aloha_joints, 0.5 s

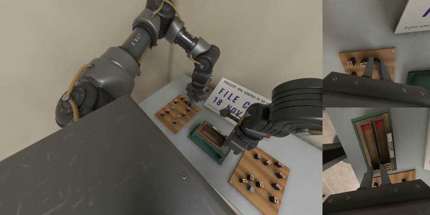R joints 120 -4 -117 118 -51 14 -65, 387 -10 104, 0 0 -100, 100 7 0, 21. L joints 107 31 -126 107 -60 7 -31, 505 253 34, 0 0 -100, -25 -97 0, 17. Torso joints 662. Base. Camera 98 56 549, 38 45 -81, 77 -64 0
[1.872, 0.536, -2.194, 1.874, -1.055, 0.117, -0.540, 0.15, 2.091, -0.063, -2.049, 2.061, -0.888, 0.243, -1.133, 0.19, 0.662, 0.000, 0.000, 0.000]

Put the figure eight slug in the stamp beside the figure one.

[1.939, 0.542, -2.162, 1.907, -1.101, 0.174, -0.497, 0.00, 2.136, -0.031, -2.023, 2.073, -0.899, 0.291, -1.141, 0.19, 0.662, 0.000, 0.000, 0.000]
